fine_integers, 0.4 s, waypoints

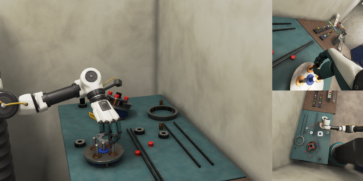R 460 -476 940, 2 -5 -100, 13 -99 5, 10, tips 16 34 124, 23 59 125, 6 59 125, -10 43 56, -22 42 50. Base. Camera 79 -1488 1491, 40 86 -33, 90 -43 -1
45958,-47611,94030,30850,2095,203,1003,1553,3386,12381,2348,5916,12477,601,5863,12497,-995,4328,5578,-2186,4171,5044,0,0,0

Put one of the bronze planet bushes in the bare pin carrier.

45932,-47619,92350,30851,2097,207,0,1559,4682,11981,2230,5309,12270,598,5254,12288,-1006,4352,5566,-2148,4172,5036,13,-1,0
